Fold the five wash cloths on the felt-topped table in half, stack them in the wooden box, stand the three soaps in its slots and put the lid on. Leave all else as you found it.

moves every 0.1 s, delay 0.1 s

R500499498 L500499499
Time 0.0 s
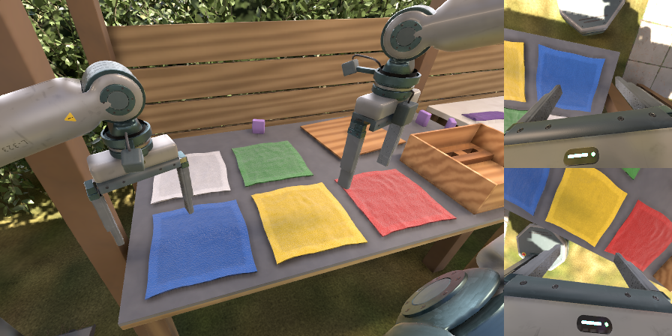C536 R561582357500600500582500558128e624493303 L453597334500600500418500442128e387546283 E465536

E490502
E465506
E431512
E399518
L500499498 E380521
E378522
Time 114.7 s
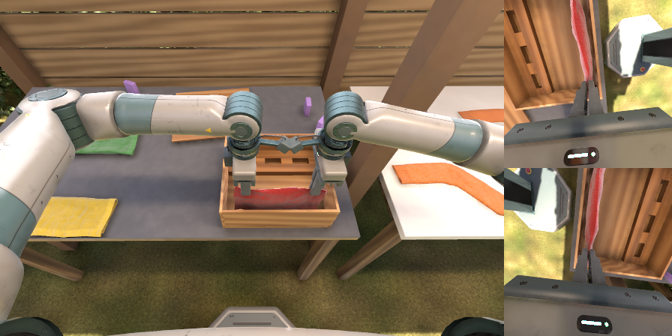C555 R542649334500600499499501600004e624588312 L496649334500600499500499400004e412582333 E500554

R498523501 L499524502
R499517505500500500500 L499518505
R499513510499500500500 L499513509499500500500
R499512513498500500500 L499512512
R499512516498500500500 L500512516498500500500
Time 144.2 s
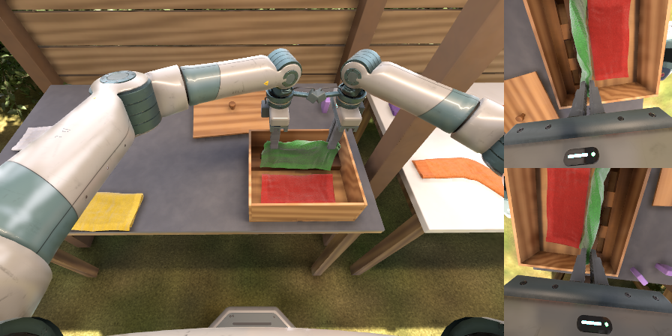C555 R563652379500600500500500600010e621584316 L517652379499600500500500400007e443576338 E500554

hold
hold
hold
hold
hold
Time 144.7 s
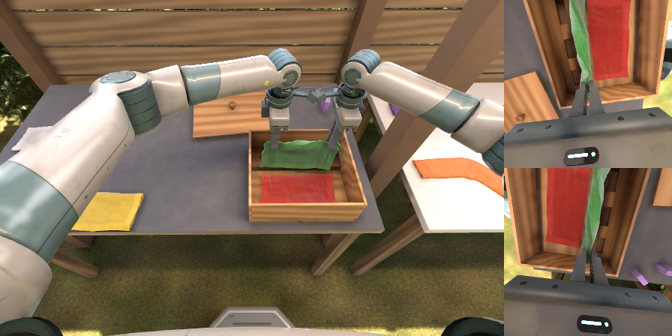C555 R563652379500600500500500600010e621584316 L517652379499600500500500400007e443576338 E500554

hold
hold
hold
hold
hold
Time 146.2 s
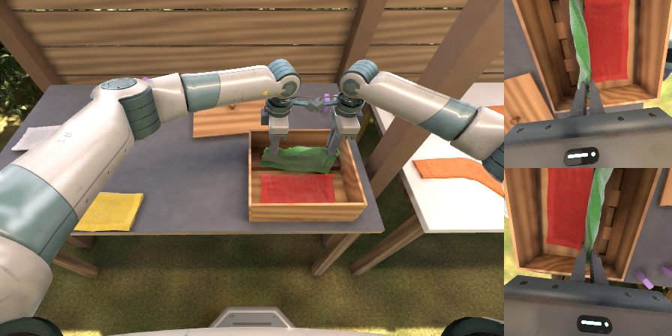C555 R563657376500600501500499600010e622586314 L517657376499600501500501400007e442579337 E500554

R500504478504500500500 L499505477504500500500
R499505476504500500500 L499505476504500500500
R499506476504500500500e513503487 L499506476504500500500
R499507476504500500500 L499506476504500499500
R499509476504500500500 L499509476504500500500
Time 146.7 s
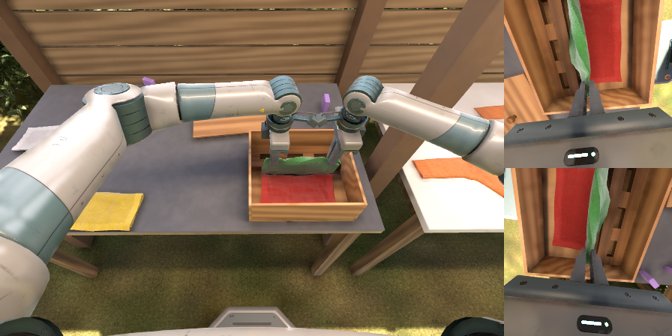C555 R563659368500600507500493600010e627588309 L517659367499600507500507400007e437581337 E500554

R499511476504500500500 L498511476504500500500
R499512477 L499513477503500500500
R499514478503500500500 L499515478503500500500
R500516480503500500500 L499516480503500500500
R499518481504500500500 L499518481503500500500
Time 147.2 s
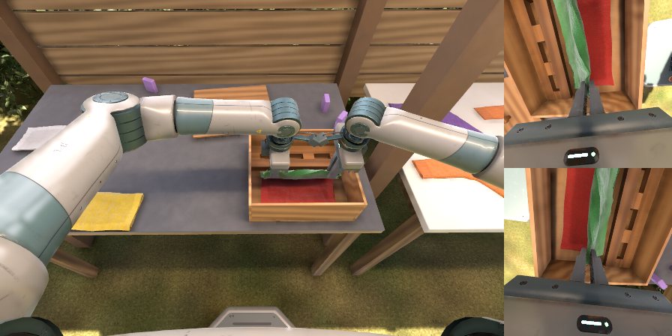C555 R563664359500599512500488599010e632591303 L517664359500599512500512401007e435585336 E500554

R499519482 L499518483503500500500
R499519484503500500500 L499519484503500500500
R500518486 L499518486503500500500
R500518487502500500500 L499518487503500500500
R499517488502500500500 L499517488
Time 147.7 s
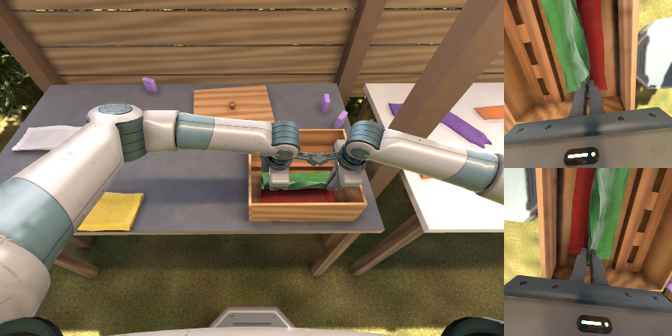C555 R563672353500599516500484599010e634595298 L517672353499599516500516401007e434590334 E500554

R499516489503500500500 L499516489502500500500
R499515489 L499515489502500500500
R499513490502500499500 L499514490
R499512491 L499512491502500500500
R499510492501500500500 L499510493
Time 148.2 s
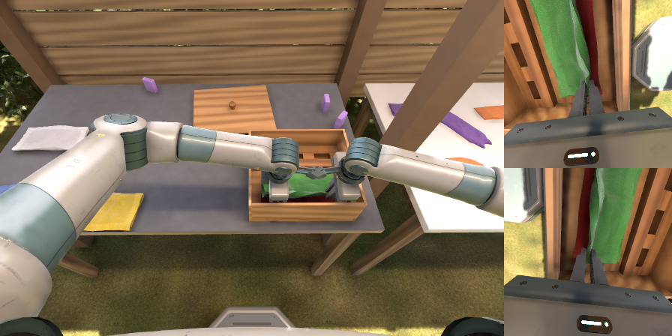C555 R563679349500598519500481598010e635598294 L517679349499598519500519402007e435595332 E500554

R500506495501500500500 L499507495
hold
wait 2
R499499499
hold
R499499498497500500510 L499498497498500499510
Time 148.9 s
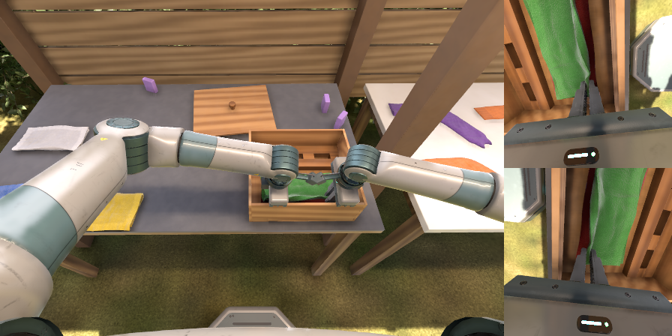C555 R563681347500598520500480598010e635599293 L517681347499598520500520402007e435597331 E500554

R499499496492500500509 L499498495493500499500
R499498494488500500520 L499498493489500499513
R499497493487500500500 L499498493487500500500
R499496493489500500500 L499497493489500500500
R499494495 L500495495
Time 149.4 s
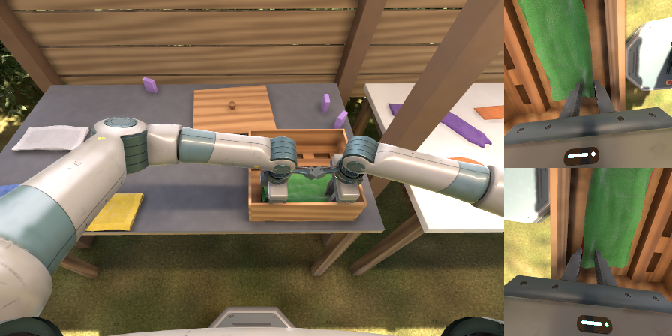C555 R563681346500600508500492600030e634599295 L517681346500600509500509400030e434597331 E500554

R499491496 L500491496
R499485498 L499485497
R499479498 L499479498
R500473499 L499473500
R499469500500499500503 L499469500500500500503
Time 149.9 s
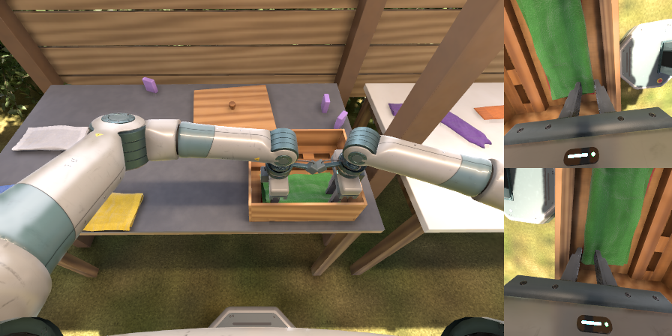C555 R563676345500600504500496600030e634597297 L517676345500600504500504400030e434595332 E500554

R499465500 L499465501499500500500
R499463502499500500503 L499463502498500500503
R499462505498500500500e500481512 L499462506
R499463509497500500503 L499463509498500500500
R499465512 L499466512498500500500
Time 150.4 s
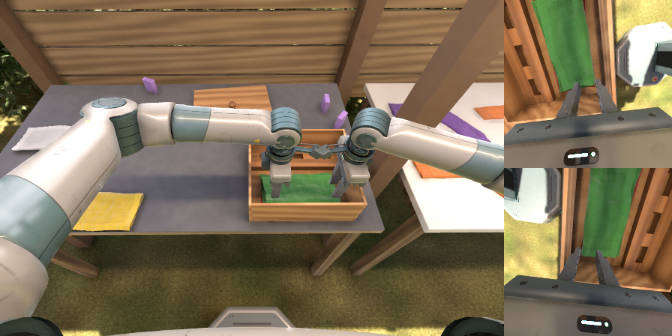C555 R563663346500600503500497600039e635591299 L517663346500600503500503400036e433588335 E500554

R499469513498500500500 L499469512498500500504
R499473512498500499500 L499473512498500500500
R499480509 L499480509
R499487505 L499487505
L499494502
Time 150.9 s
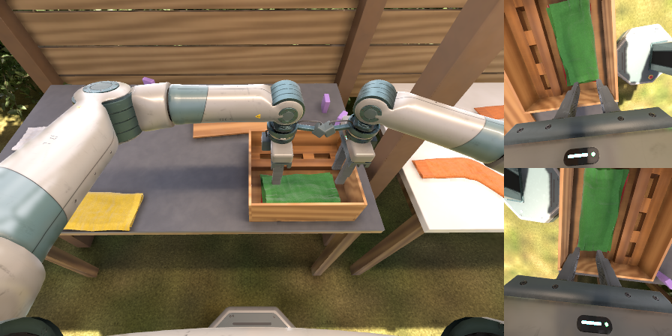C555 R563652351500600500499500600039e634585304 L517652351500600500500500400040e433580337 E500554

R499497500
hold
hold
B500502500
B500507500
B500515500
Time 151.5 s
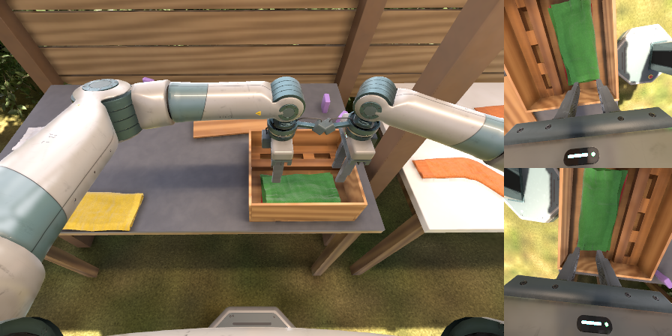C555 R563651351500600500499500600039e633584305 L517651351500600500500500400040e433580337 E500554

B500523500
B500531500
B500538499
B500545499
B500551499
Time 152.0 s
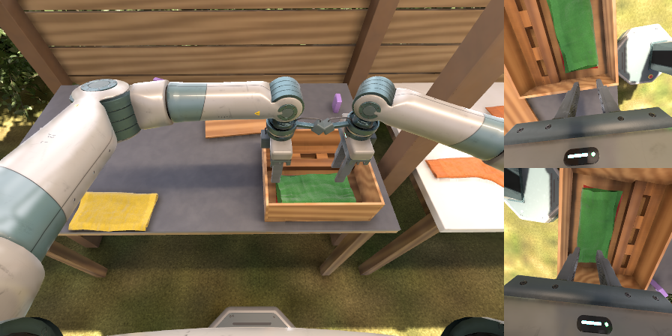C555 R562651351500600500499500600039e635584305 L517651351500600500500500400040e435580337 E500554

B500556500
B500561500
B500566500
B500569499
B500572499
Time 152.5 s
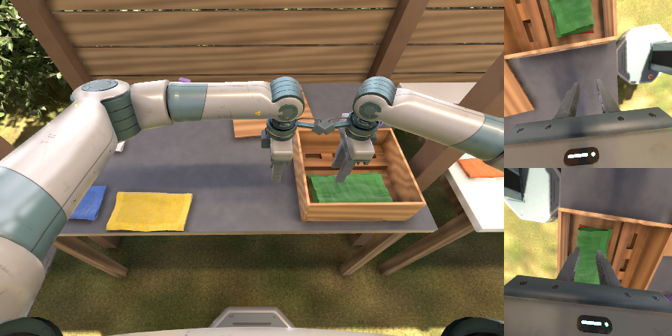C555 R563651351500600500499500600039e636584305 L517651351500600500500500400040e436580337 E500554

B500574499
B500575499
B500575499
B500575500
B500573499
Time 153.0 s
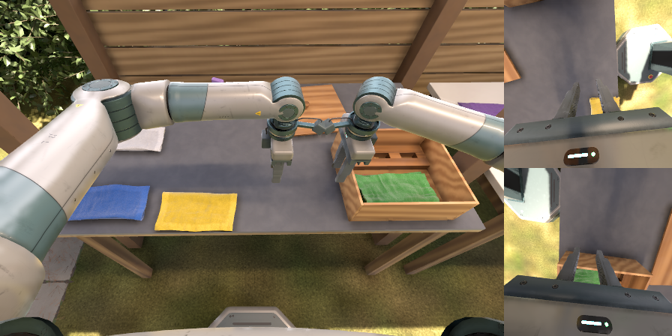C555 R563651351500600500499500600039e637584305 L517651351500600500500500400040e437580337 E500554

B500570499
B500567499
B500563500
B500559500
B500553500
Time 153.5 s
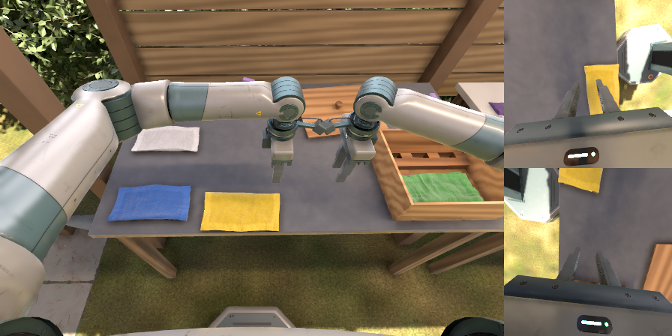C555 R563651351500600500499500600039e637584304 L518651351500600500500500400040e437580337 E500554

B500547499
B500540499
B499533499
B499526500
B500518500
